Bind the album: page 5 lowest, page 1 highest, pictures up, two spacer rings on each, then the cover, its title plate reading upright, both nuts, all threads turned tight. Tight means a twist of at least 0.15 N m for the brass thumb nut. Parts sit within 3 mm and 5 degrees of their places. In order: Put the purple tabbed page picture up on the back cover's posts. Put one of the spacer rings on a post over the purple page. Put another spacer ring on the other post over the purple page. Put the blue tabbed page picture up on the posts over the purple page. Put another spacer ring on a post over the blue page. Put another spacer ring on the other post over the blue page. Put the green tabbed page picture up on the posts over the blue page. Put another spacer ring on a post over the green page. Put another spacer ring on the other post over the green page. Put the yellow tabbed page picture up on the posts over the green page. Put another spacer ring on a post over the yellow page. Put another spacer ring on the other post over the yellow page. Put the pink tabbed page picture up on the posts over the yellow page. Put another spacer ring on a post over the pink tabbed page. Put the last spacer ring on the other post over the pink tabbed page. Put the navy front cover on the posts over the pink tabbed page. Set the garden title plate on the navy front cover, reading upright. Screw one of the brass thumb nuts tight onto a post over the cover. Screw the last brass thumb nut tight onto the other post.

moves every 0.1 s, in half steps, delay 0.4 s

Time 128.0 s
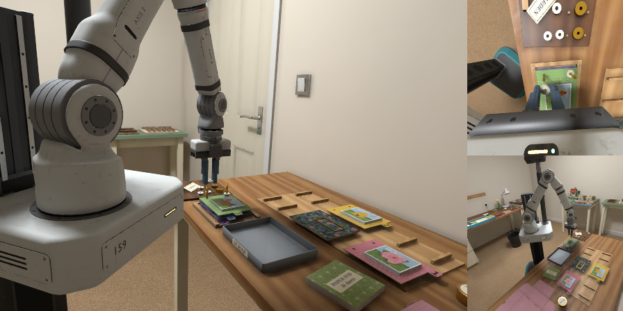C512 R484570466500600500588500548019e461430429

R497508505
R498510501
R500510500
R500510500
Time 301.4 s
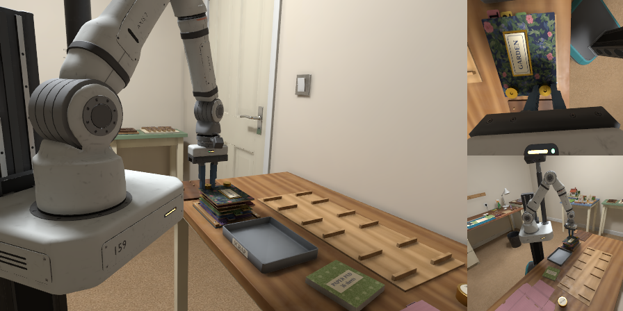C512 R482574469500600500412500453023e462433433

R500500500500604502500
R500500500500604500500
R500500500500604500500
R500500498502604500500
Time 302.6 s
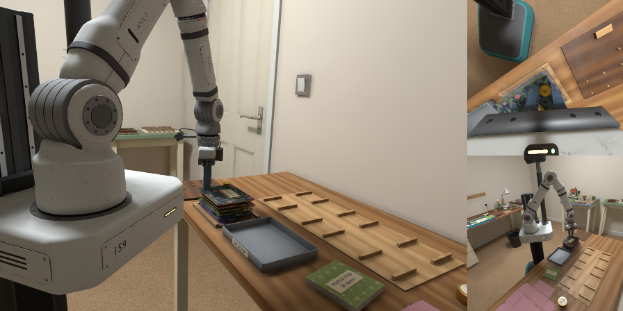C512 R482574469500600499509500600023e462433433

R500500500500464500500
hold
hold
hold
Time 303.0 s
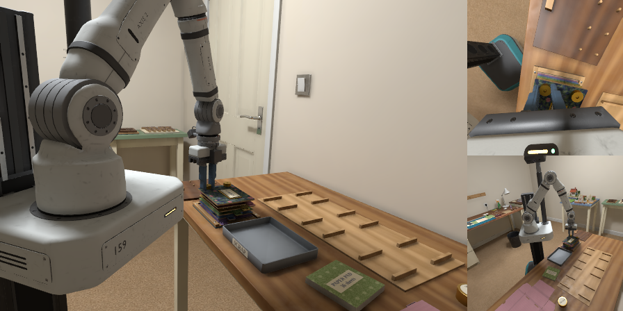C512 R482574469500600500576500565023e462433433

hold
R500500500500500500522
hold
hold
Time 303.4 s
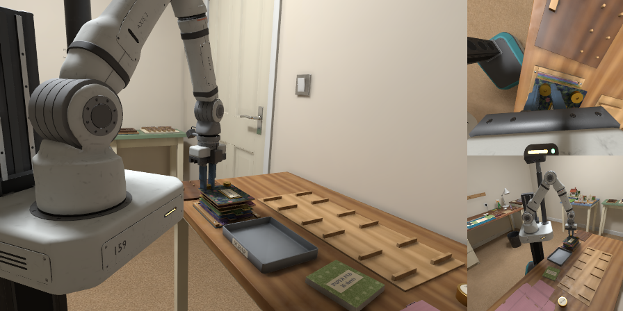C512 R482574469500600500566500575023e462433433

hold
hold
hold
R500492500
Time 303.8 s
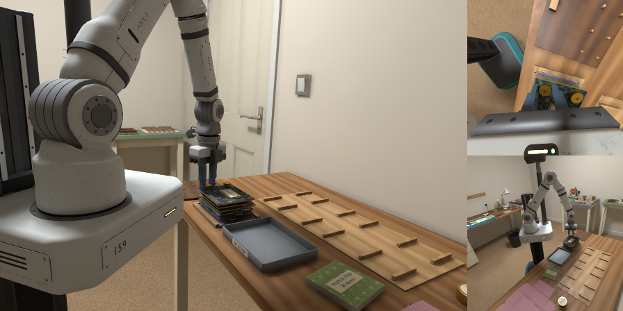C512 R482574469500600500566500576033e462433433

R500478500
R500460500
R500442500
R500430500
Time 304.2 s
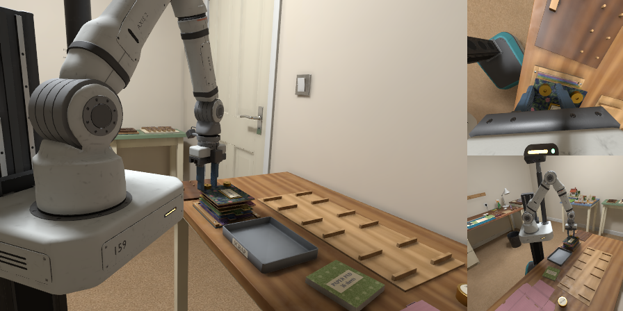C512 R482574469500600500566500576045e462433433

R500428500
R500438500
R500454500
R500472500
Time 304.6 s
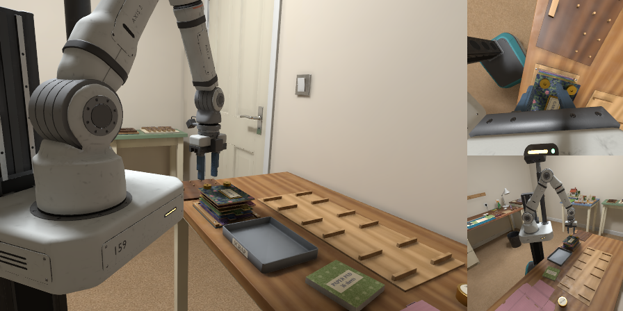C512 R482565469500600500566500576045e459428427

hold
R500498500
hold
hold
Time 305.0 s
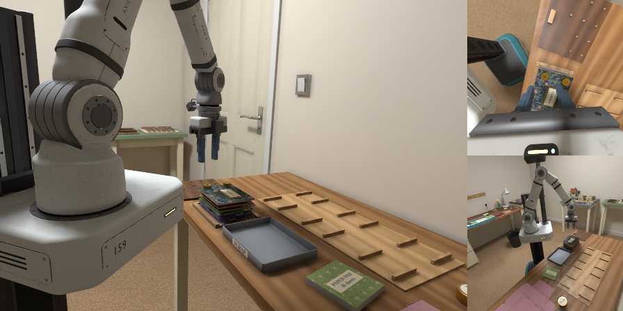C512 R482553469500600500566500575045e454422418

hold
hold
hold
hold
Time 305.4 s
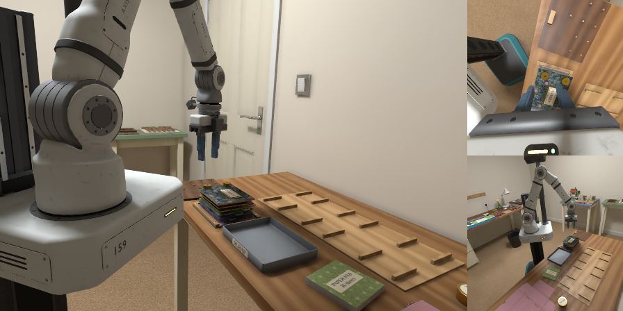C512 R482552469500600500566500575045e453422417

hold
hold
hold
hold
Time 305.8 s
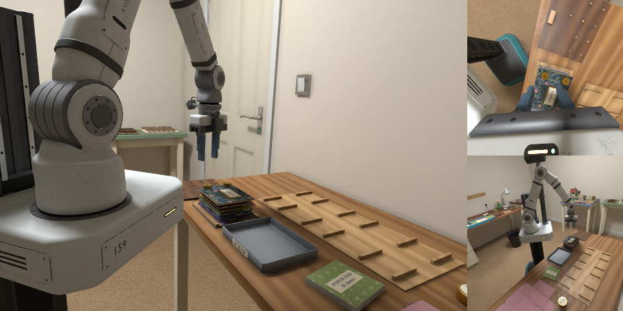C512 R482552469500600500566500575045e453422417

done
